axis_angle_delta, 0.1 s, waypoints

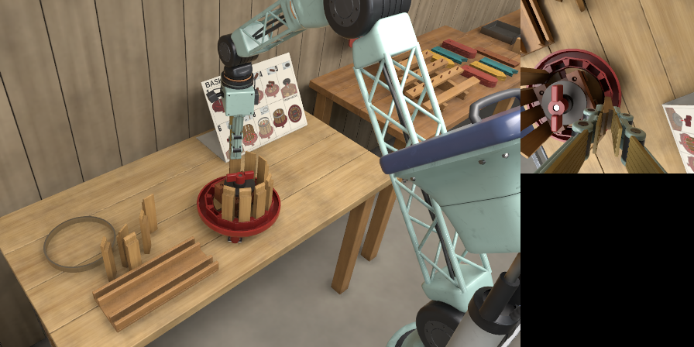R 832 -64 199, 0 0 -100, 86 -51 0, 15. Base. Camera -66 687 1096, 55 -53 -64, -66 -75 6

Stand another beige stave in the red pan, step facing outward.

position: 0.0 0.0 -2.2; rotation: -0.06 -0.04 1.00 0.5; gripper: 0.0
base: 0.0 0.0 0.0
